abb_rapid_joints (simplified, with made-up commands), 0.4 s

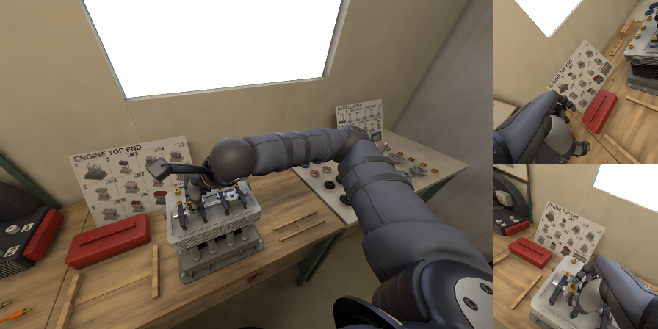R joints 90 35 -76 132 62 -84 97, 426 -7 287, -4 33 -94, 99 10 0, 9, tips 15 30 125, 15 64 126, 6 43 74, -10 39 65, -21 38 58. L joints 99 83 -73 110 98 -77 4, 470 370 351, -1 0 -100, -91 42 1, 43, tips 15 -7 125, 15 -87 126, 6 -43 74, -10 -40 66, -21 -39 60. Torso joints 682. Base. Head -23 39. Camera 129 -35 625, 72 -31 -63, -39 -92 0
T_ROB_R: MoveAbsJ [89.7,35.3,-75.8,131.9,61.6,-83.8,96.7], v10, fine, tool0;
T_ROB_R: g_MoveTo 9.2;
T_ROB_R: Set_thumb [15.0,29.6,124.5];
T_ROB_R: Set_index [15.1,64.1,125.6];
T_ROB_R: Set_middle [5.9,43.4,73.7];
T_ROB_R: Set_ring [-9.7,39.4,64.5];
T_ROB_R: Set_little [-21.1,38.0,57.9];
T_ROB_L: MoveAbsJ [99.1,83.0,-73.1,110.1,97.9,-77.4,4.5], v10, fine, tool0;
T_ROB_L: g_MoveTo 42.7;
T_ROB_L: Set_thumb [15.1,-7.3,124.5];
T_ROB_L: Set_index [15.2,-86.6,125.7];
T_ROB_L: Set_middle [6.0,-43.3,74.3];
T_ROB_L: Set_ring [-9.7,-40.2,65.7];
T_ROB_L: Set_little [-21.5,-38.7,59.5];
Set_torso [682.1];
Set_base [0.0,0.0,0.0];
Set_head [-23.1,38.8];

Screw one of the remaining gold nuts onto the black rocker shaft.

T_ROB_R: MoveAbsJ [96.7,25.2,-80.2,127.0,64.9,-96.3,94.1], v150, fine, tool0;
T_ROB_R: Set_thumb [14.8,29.7,124.5];
T_ROB_R: Set_index [15.0,63.8,125.6];
T_ROB_R: Set_middle [5.7,43.6,74.0];
T_ROB_R: Set_ring [-9.7,40.4,65.5];
T_ROB_R: Set_little [-21.1,39.0,58.9];
T_ROB_L: MoveAbsJ [99.2,83.0,-73.1,110.1,97.9,-77.4,4.6], v10, fine, tool0;
T_ROB_L: g_MoveTo 42.4;
T_ROB_L: Set_thumb [15.3,-7.1,124.7];
T_ROB_L: Set_index [15.2,-86.8,125.7];
T_ROB_L: Set_middle [6.0,-43.3,73.6];
T_ROB_L: Set_ring [-9.8,-39.5,64.9];
T_ROB_L: Set_little [-21.3,-38.6,59.5];
Set_base [-0.2,0.0,0.0];
Set_head [-23.0,38.9];
